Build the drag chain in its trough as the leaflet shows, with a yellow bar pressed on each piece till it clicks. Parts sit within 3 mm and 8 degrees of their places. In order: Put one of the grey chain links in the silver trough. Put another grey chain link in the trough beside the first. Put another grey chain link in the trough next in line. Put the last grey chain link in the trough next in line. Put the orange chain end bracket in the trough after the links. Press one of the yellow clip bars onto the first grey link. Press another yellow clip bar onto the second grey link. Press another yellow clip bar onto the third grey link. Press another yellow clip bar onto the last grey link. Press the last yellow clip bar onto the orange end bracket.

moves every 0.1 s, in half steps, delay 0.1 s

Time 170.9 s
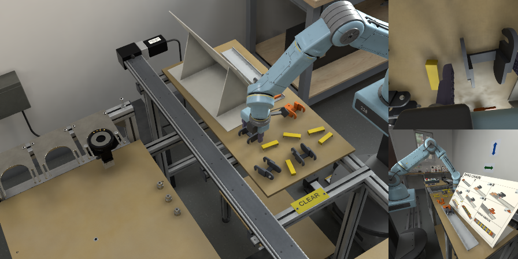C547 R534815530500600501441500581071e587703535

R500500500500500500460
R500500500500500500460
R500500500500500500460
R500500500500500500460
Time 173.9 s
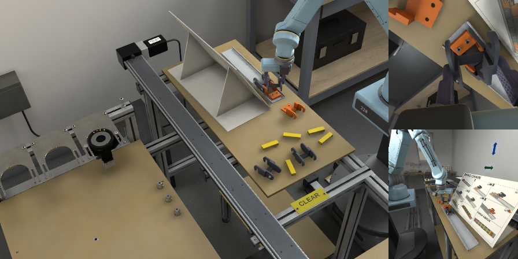C547 R555801589496600497400495496050e602682586

R451506598501448504500
R459510588501454504500
R474516561502468502500
R486518531502482502500
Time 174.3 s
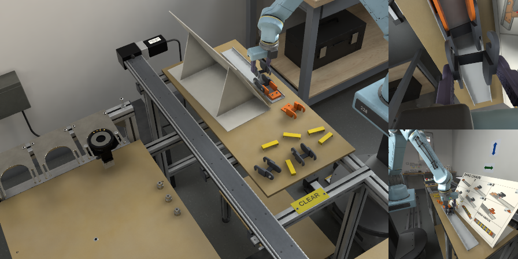C547 R545803611494600496410493458050e601690604

R492516512500492502500
hold
R500500500500500500500
hold
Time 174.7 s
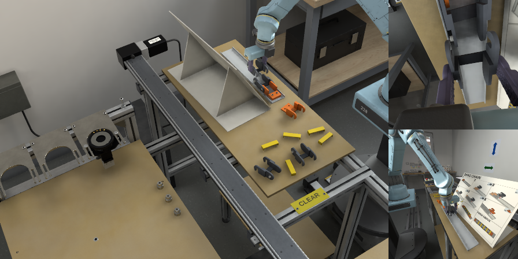C547 R543806616493600496414492450050e599693608

hold
hold
R497506496
R497510496
R495512497
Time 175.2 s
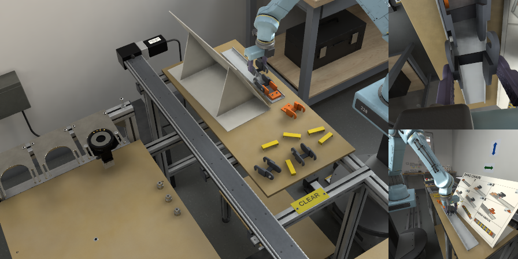C547 R542806615493600497414493450050e599693608

R496510499
R498512498503498495500
R500514500505498493500
R500518500505500493500
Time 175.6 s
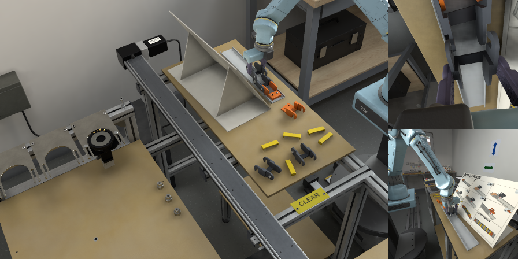C547 R542809615496600498414495449050e595696607

R500520500503500495500
R500522498
R500518500502500498500
R500510502
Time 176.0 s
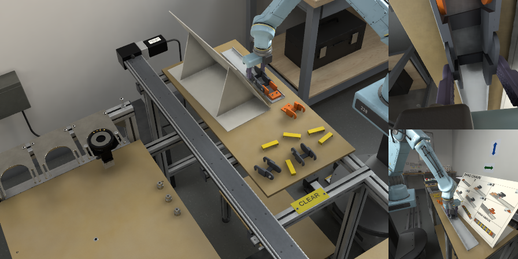C547 R542813615499600500414499449050e592699606

R500504500500500500500
hold
hold
R500502500500500500510
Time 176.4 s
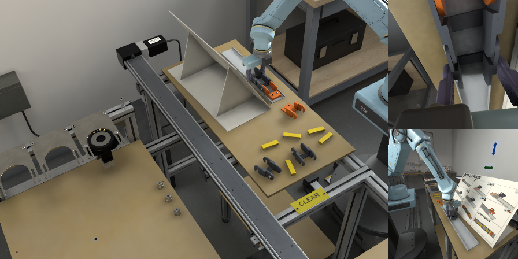C547 R542814615499600500414499449050e592699606

hold
hold
hold
R502492502
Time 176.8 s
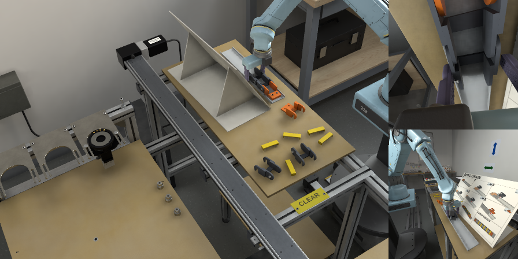C547 R542814615499600500414499449060e592699606

R507478503
R508464500e518476488
R509458494
R519462476
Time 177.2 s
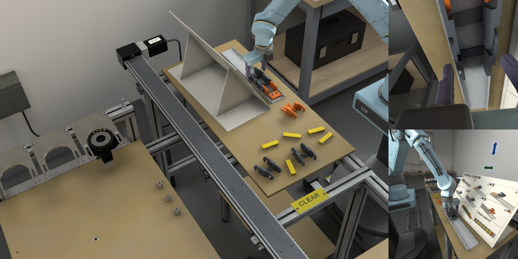C547 R543809615499600500414499449060e594696605

R541470453500496500500
R558480425
R565490403500496498500
R565496390500496498500
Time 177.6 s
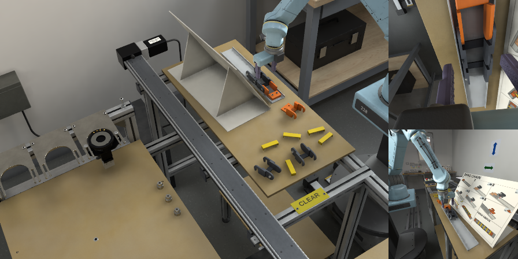C547 R553803603499600500415499447060e601687599

R560500385
R553500381
R542500379
R533500377
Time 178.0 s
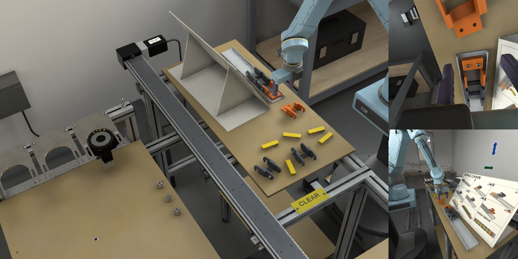C547 R566803574499600500416499446060e605679579

R530500371500502500500
R524500372500504500500
R519500375e506500413
R514500372500504498500e506504413
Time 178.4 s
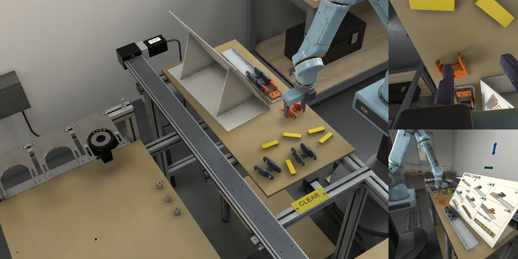C547 R572803550499600500415499448060e606678565

R510500373500504498500e506508419
R508506384500504500500
R506512401498504500500
R503518428498504500500
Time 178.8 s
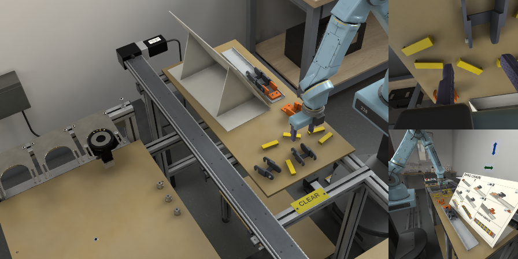C547 R575804521500600500413500451060e607681544

R502522463
R501520484
R499510496500500500500
hold
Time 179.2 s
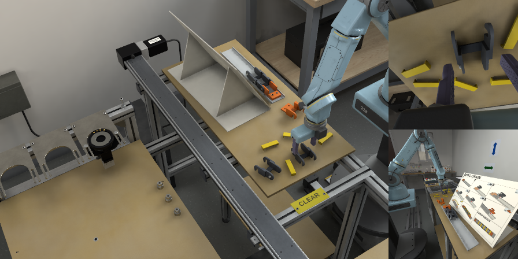C547 R575808516500600500413500452060e605684539

hold
R500516500
R502534502
R502536502
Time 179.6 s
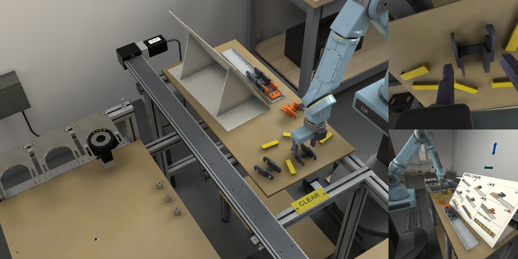C547 R575810516500600500413500451060e604685538

R500526502
R500514500
hold
hold
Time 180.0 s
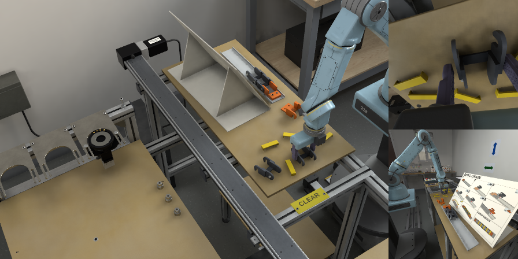C547 R575815516500600500413500451060e600689536

R500500500500500500460
R500500500500500500460
R500500500500500500460
R500500500500500500460
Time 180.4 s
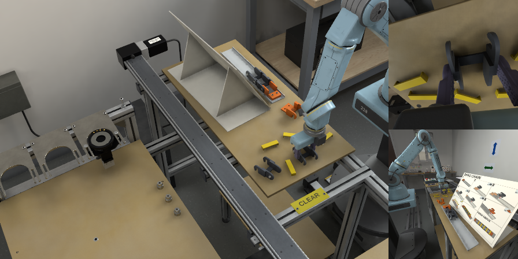C547 R575815516500600500413500451051e600689536

R500500500500500500490
R500500500500500500490
R500500500500500500490
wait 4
R500482500
R498462502
